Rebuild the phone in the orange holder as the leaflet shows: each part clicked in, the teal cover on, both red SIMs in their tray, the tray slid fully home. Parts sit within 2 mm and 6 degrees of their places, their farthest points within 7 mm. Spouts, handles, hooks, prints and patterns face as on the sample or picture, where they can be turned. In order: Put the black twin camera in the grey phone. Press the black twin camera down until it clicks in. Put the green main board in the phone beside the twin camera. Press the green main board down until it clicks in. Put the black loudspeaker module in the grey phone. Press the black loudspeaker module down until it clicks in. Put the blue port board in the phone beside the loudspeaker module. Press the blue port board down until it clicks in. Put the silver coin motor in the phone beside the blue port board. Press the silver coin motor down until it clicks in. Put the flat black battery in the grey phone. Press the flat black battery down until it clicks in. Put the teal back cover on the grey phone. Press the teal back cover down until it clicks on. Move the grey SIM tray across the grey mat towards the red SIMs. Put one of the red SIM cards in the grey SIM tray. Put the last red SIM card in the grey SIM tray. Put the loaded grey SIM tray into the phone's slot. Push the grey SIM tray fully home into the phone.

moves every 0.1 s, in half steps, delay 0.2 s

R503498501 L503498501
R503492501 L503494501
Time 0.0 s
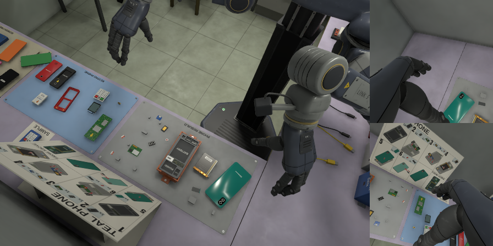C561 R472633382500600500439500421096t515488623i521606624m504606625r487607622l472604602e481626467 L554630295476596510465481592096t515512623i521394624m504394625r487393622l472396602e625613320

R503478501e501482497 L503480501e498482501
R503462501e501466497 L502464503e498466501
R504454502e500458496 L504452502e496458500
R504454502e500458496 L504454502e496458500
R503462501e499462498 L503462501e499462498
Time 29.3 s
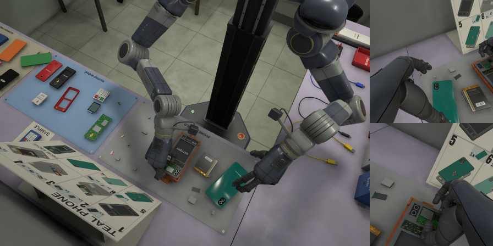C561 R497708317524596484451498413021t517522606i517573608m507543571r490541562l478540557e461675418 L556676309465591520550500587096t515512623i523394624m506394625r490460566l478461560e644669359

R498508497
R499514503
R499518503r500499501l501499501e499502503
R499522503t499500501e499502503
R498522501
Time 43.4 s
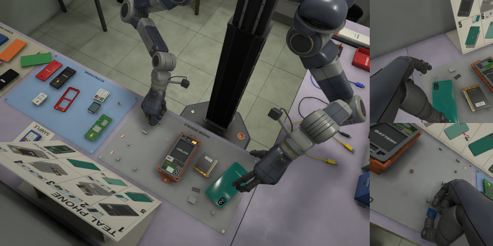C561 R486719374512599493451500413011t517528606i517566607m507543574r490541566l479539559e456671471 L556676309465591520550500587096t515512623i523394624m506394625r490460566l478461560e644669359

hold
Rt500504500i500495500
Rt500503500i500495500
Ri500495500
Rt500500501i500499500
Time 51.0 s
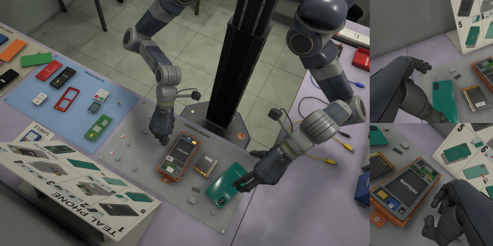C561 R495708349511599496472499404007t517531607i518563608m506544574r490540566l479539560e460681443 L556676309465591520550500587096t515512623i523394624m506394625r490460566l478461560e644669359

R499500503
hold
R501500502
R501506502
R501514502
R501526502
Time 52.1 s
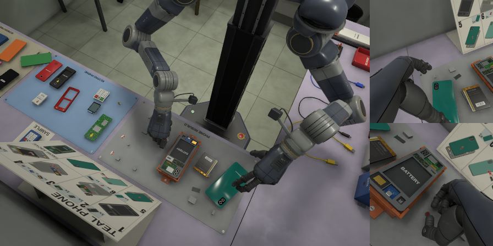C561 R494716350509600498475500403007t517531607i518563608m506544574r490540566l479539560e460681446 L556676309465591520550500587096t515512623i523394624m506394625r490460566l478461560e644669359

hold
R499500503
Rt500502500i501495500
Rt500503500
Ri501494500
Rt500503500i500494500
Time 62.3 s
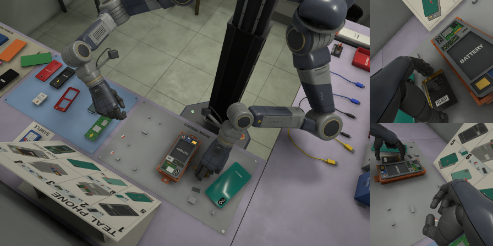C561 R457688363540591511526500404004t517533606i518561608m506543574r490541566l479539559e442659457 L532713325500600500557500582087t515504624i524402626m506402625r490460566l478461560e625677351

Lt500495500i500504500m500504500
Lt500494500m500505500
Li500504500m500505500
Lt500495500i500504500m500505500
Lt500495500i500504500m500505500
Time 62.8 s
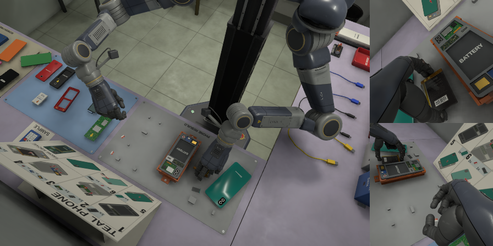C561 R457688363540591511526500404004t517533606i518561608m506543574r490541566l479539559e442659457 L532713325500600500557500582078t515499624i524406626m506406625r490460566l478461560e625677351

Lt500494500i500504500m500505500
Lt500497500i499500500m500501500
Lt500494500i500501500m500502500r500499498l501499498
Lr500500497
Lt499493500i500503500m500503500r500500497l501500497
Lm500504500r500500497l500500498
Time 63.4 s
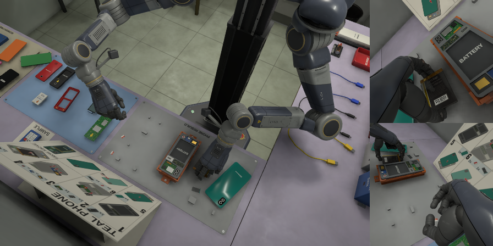C561 R457688363540591511526500404004t517533606i518561608m506543574r490541566l479539559e442659457 L532713325500600500557500582073t516496624i524408625m506408625r490460565l479461559e625677351

hold
Lt500494501r500499498l500499498
hold
L501494502
L499488503
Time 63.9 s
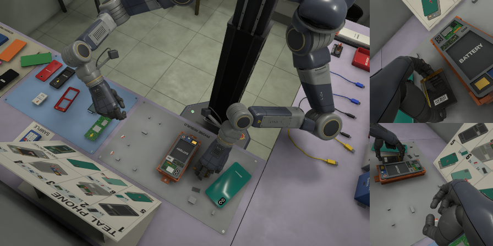C561 R457688363540591511526500404004t517533606i518561608m506543574r490541566l479539559e442659457 L532713325500600500557500582073t515496624i524408625m506408625r490459561l479460555e625677351

L488470507500498500500e482494481
L474456515500496500500t501494500r499499499e461492469
L452450525500494500500e432496463
L436456533500492500500e410496460
L429478537499490498500e403496468
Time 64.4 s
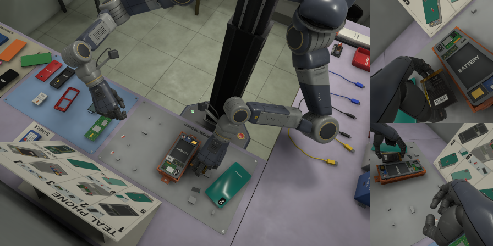C561 R457688363539591511526500404004t517533606i518561608m506543574r490541566l479539559e442659457 L528706327500600500556500583073t515496625i524409625m506408625r490459560l479460555e621676348

L433500536499490498500e414498483
L453512527
L472514516498496501500
L491508508
L499502503
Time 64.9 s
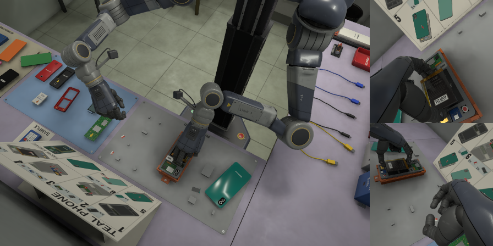C561 R457688363540591511526500404004t517533606i518561608m506543574r490541566l479539559e442659457 L511704335501600500549499587073t516496624i524409625m506409625r490458560l479460555e599675341

L503500501
hold
hold
L504498502501502502500
hold
L504500502501500502500
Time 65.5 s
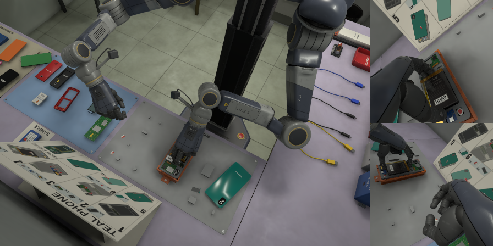C561 R457688363540591511526500404004t517533606i518561608m506543574r490541566l479539559e442659457 L510705335501600500549500587073t516496624i524409625m506409625r490458560l479460555e597676342

L503502501t500495500i500502500m500502500
Lt500498500i500501500m500501500
Lt500501500i500499500m500499500
Lt500502500i500498500m500497500
Lt500503500i500496500m500496500
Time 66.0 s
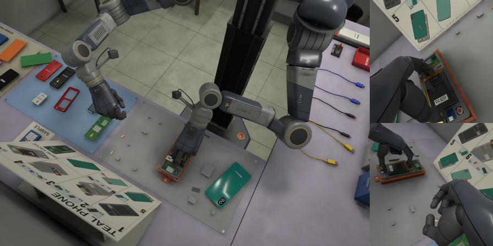C561 R457688363540591511526500404004t517533606i518561608m506543574r490541566l479539559e442659457 L510705336500600500549500587074t515497624i524408625m506409625r490458560l479460555e598676342

Lt500503500i500496500m500496500
Lm500496500
hold
Lt500501500m500497500
hold
hold
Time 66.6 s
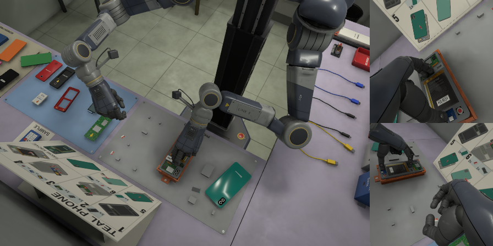C561 R457688363540591511526500404004t517533606i518561608m506543574r490541566l479539559e442659457 L510705336500600500549500587083t515501624i524404625m506403625r490458560l479460555e598676342

Lm500499501
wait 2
L503494501
L502490499m499500500
L494490490m500502499r500500501l500500501
L485494479497500502500r500500502l500501502
L478496466495500503500l500502503
L477498460495500503500r500500502l501501503
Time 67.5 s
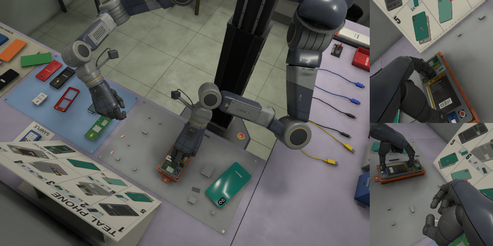C561 R457688363540591511526500404004t517533606i518561608m506543574r490541566l479539559e442659457 L509704334500600500549500587083t515502624i524404625m506403625r490459561l478460555e597676341

L479500464495500503500r500500502e489486485
L481502472i500501500r500500502l501500502
L491504484r500500502
L500508496498500501500l500500501
L503514501r500501501
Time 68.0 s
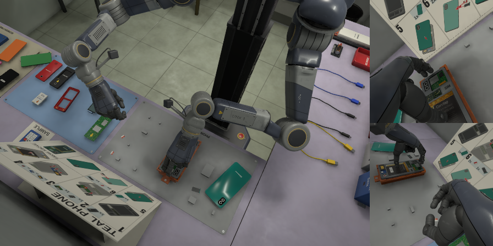C561 R457688363540591511526500404004t517533606i518561608m506543574r490541566l479539559e442659457 L503704325498600496549504587083t515502624i524404625m506404625r490459564l479461559e594673338

L504516502r500501501
L504520502
L504522502
hold
Lt500499501
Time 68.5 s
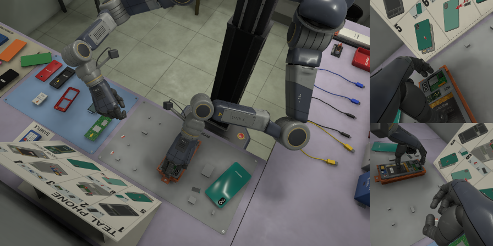C561 R457688364539591511526500404004t517533606i518561608m506543574r490541566l479539559e442659457 L503705324497600496549505587084t515503624i524405625m506404625r490460566l479461560e594673339

hold
hold
L506506506
L506492506
L506486503495504503500
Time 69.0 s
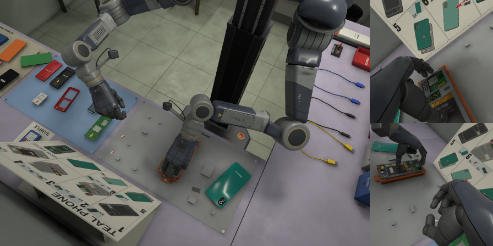C561 R457688363540591511526500404004t517533606i518561608m506543574r490541566l479539559e442659456 L503705324498600498549503587083t515502625i524405625m506404625r490460566l479461560e594673339

L511486498497510502500t500504499i500496500m500497500
L522488494498520501500e538492494
L532488491498534501500e559488494
L545490486500548500500e581486497
L554494482502558499500e594480499
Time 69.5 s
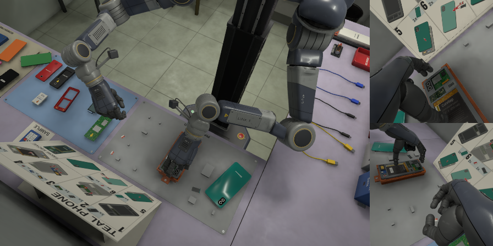C561 R457688364540591511526500404004t517533606i518561608m506543574r490541566l479539559e442659457 L506703324497600496559505581089t515505624i524401625m506402625r490460566l479461560e598672338

L559496482502562499500e594470499
L561496481502564499500
L559498482501566497500
L558498480501564497500
L558500480502564499500
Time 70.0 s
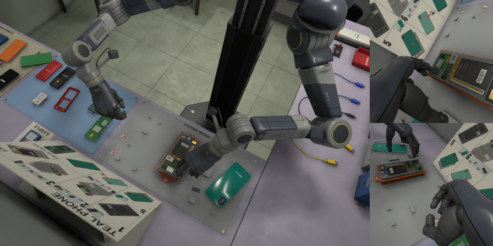C561 R457688363540591511526500404004t517533606i518561608m506543574r490541566l479539559e442659457 L520702319497600499593503538090t515505624i524401625m506401625r490460566l479461560e621666338

L558500480502566499500
L559500482499566498500
L557502483499566498500
L555504484500566500500
L555506484500564500500
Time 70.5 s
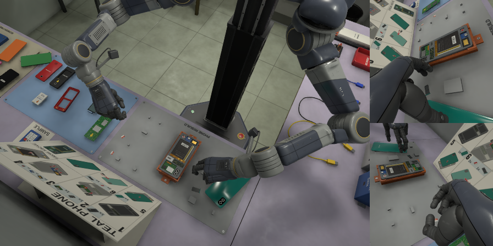C561 R457688363540591511526500404004t517533606i518561608m506543574r490541566l479539559e442659457 L536702313499600500598501478090t515505624i524401625m506401625r490460566l479461560e631657337

L551508484499558498500e482478478
L543506487499550498500
L532504491499536498500
L519504496499522498500
L509502499499510498500
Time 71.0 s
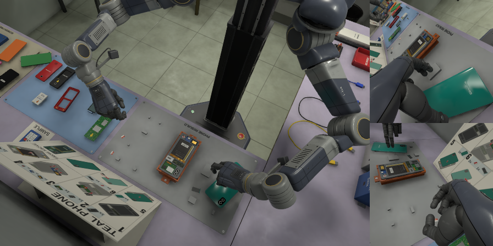C561 R457688363539591511526500404004t517533606i518561608m506543574r490541566l479539559e442659457 L549704309499600500573501432090t515505624i524401625m506401625r490460566l479461560e629653333

L505500501
hold
L501498502500500500500
L501500502
L501506502
L501516502
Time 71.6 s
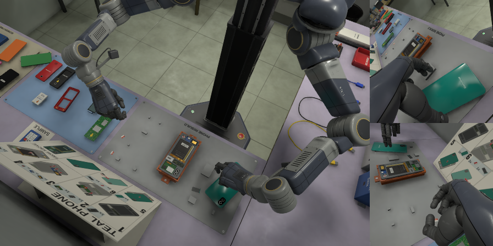C561 R457688363539591511526500404004t517533606i518561608m506543574r490541566l479539559e442659457 L551704308500600500568500427090t515505624i524401625m506401625r490460566l479461560e627652332

L501528502
L500536504
L500534504
L501526502e496504500
L501516502
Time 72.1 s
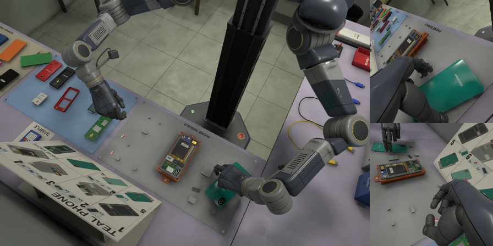C561 R457688363540591511526500404004t517533606i518561608m506543574r490541566l479539559e442659457 L551711308500600500568500427090t515505624i524401625m506401625r490460566l479461560e627655333

L501508502
hold
hold
Lt500494500i500505500m500505500
Lt500493500i500506500
Lt500494500i500505500m500506500
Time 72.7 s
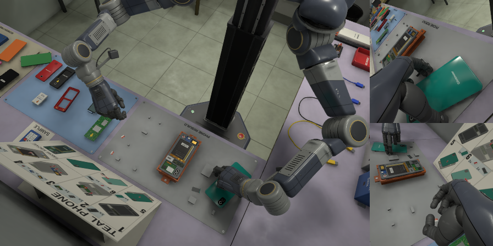C561 R457688363539591511526500404004t517533606i518561608m506543574r490541566l479539559e442659457 L551714309500600500568500427090t515505624i524401625m506401625r490460566l479461560e626656333

Lt500494500i500505500m500506500
Lt500497500i500506500
Li500501500m500501500
Lt500492501i500502501m500502501r500500499l500500499
Lr500500497l501500497
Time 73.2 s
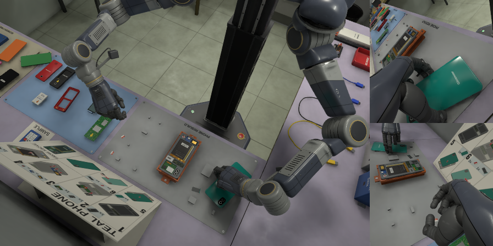C561 R457688363540591511526500404004t517533606i518561608m506543574r490541566l479539559e442659457 L551714309500600500568500427077t515499624i524408625m506408625r490460566l479461560e626656333

Li500504500m500503500
Lr500500497
Lr500500497l500499498
hold
R501498502
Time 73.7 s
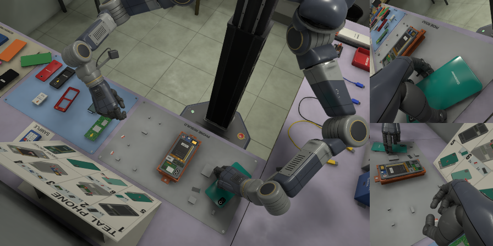C561 R457688363540591511526500404004t517533606i518561608m506543574r490541566l479539559e442659457 L551714309500600500568500427076t515498624i524407625m506407625r490460562l479461556e626656333

hold
L501496502r500499499l500499499
L498490504
L486474508500496500500
L472458516500494500500
L452446528500490500500
L434444538500488500500e481484483
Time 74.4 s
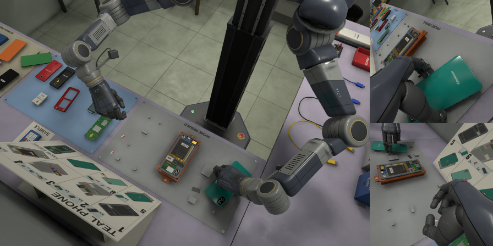C561 R457688363540591511526500404004t517533606i518561608m506543574r490541566l479539559e442659457 L550712309500600500569500428076t515498624i524407625m506407625r490459560l478459554e626655333

L420454546500484500500e470486480
L410470552498482501500e459494482
L404490553498480501500e449502483
L402508555500480500500e441508486
L412518551501482502500e441510490
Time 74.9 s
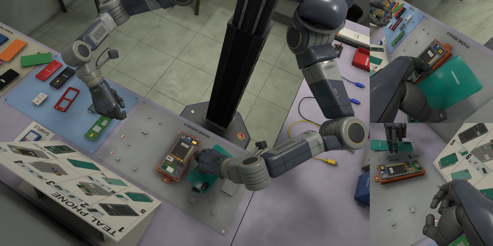C561 R457688363539591511526500404004t517533606i518561608m506543574r490541566l479539559e442659457 L531700319500600500578500437076t515498624i524407625m506407625r490459560l478459554e620652329

L427522542499486503500
L451520531499490503500
L472514519500494500500
L489508509
L498502504
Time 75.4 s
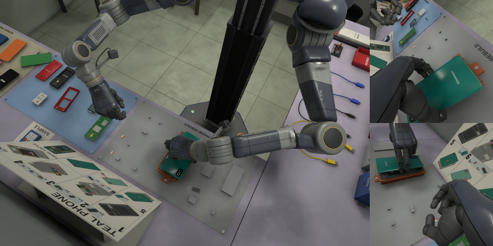C561 R457688363540591511526500404004t517533606i518561608m506543574r490541566l479539559e442659457 L509704331500600500586500449076t515498624i524407625m506407625r490459560l478459554e606654326

hold
hold
L504504500499498503500
L504508500
L504510500
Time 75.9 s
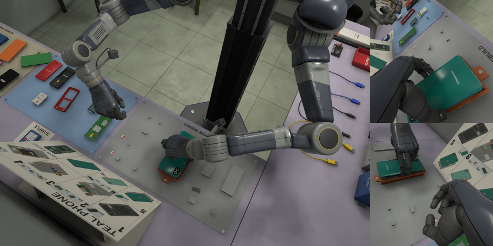C561 R457688363540591511526500404004t517533606i518561608m506543574r490541566l479539559e442659457 L507705332500600500587500450076t515498624i524407625m506407625r490459560l478459554e604655326

L503508501t501494500i499503500m500502500
L503504501t500498500i500501500m500501500
Lt500501500i500499500m500499500
Lt500502500i500498500m500498500
Lt500503500i500497500m500496500
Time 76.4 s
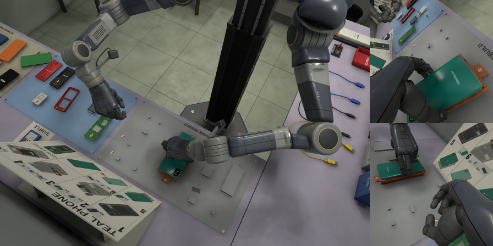C561 R457688363540591511526500404004t517533606i518561608m506543574r490541566l479539559e442659457 L507707332499600500587500451077t515499624i524407625m506407625r490459560l478459554e605656327

Lt500504500i500496500m500496500
Li500496500r500500502l500500501
Li500498500m500499500l500502503
Lr500500503
Li500501500l501501503
Lr500500502
Lr500500502l501500502
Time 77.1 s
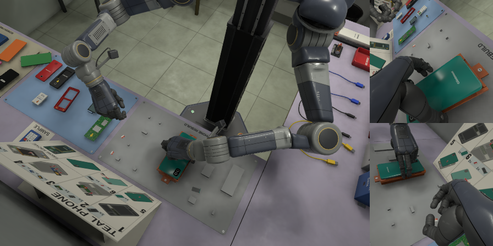C561 R457688363540591511526500404004t517533606i518561608m506543574r490541566l479539559e442659457 L507707332499600500587500451087t515504624i524402625m506402625r490459562l478461557e605656327

Lr500500502
L501496502l500500501
L501478502r500501501
L501460502r500501501e497476488
L494468506
L484486512501500502500
L475496517502500503500
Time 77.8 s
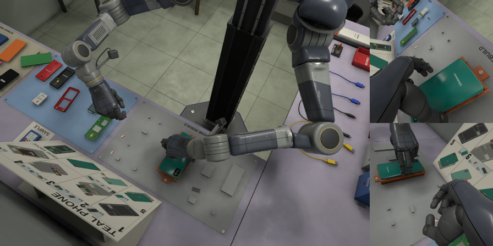C561 R457688363540591511526500404004t517533606i518561608m506543574r490541566l479539559e442659457 L507703332499600500587500451086t515504624i524403625m506402625r490460566l479461560e605654326

L469498518502500503500
L469504518502500503500
L472508519502500503500
L475510517502500503500
L482508513502500503500
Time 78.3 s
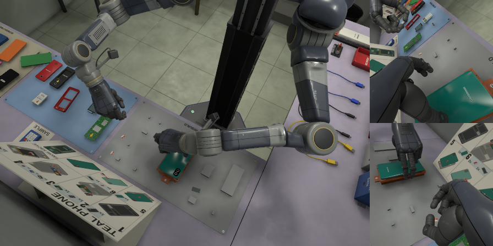C561 R457688363540591511526500404004t517533606i518561608m506543574r490541566l479539559e442659457 L500701336497600501587503451086t515504624i524403625m506402625r490460566l479461560e600654326

L491508508
L499508503
L503512501
L503516501
L503518501
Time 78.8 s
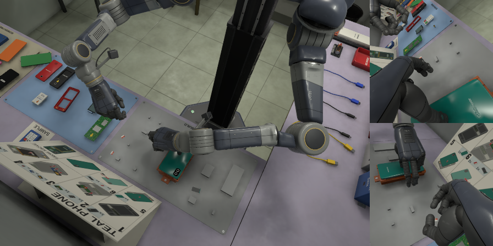C561 R457688363540591511526500404004t517533606i518561608m506543574r490541566l479539559e442659457 L495704339496600503587505451086t515504624i524403625m506402625r490460566l479461560e596656327

L504520500e501504502
L506520499t500498501
Lt500497501
hold
Lt500496501
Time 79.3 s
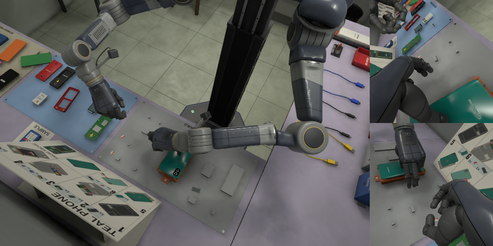C561 R457688364540591511526500404004t517533606i518561608m506543574r490541566l479539559e442659457 L495705339497600502587504451088t515506624i524403625m506402625r490460566l479461560e595655326

R501498502 L506516499
R494498510500502500500 L506502499t500496501
R484498521500506500500 L506488499
R469498541500512500500 L504478500
R456498563501516502500 L505474504t499500500
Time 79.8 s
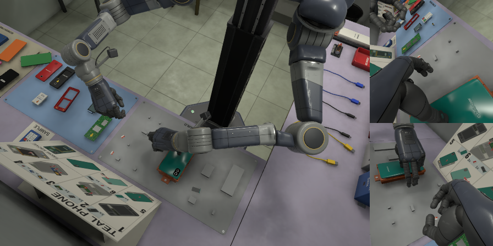C561 R456688365540591510525500403004t517533606i518561608m506543574r490541566l479539559e442659457 L495705339497600501587503451086t516503625i524403625m506402625r490460566l479461560e595655326

R450498573500518500500e523502563 L503468505t500502499
R450498569500520500500e522500559 L502464503
R462500550500514500500e518500538 L503466501
R479500531500508500500 L503474498
R492498514 L503486498
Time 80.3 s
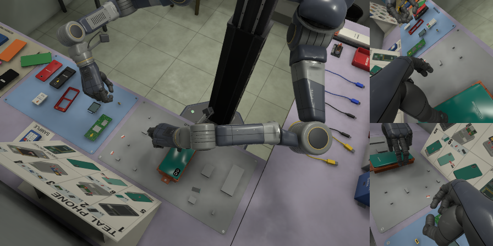C561 R443688381541591503509500400004t517533606i518561608m506543574r490541566l479539559e448660472 L496697339495600502587505451086t515503624i524403625m506402625r490460566l479461560e596653325

L503496501
hold
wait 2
Lt500501500i499499500m500506500
Lt500503500i496496500m499527493
Lt500506499i493493499m499548472
